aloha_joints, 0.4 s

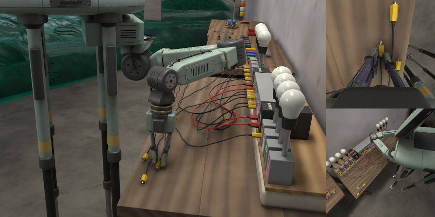R joints 28 102 87 124 -98 -82 -38, 207 -417 25, -4 -9 -100, -91 42 0, 14. Torso joints 591. Base. Camera -55 -1389 588, 25 90 -37, 97 -26 2
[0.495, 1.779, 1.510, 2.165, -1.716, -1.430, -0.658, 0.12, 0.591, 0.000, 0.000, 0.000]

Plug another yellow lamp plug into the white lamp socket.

[0.436, 1.827, 1.421, 2.155, -1.800, -1.480, -0.750, 0.00, 0.591, 0.000, 0.000, 0.000]
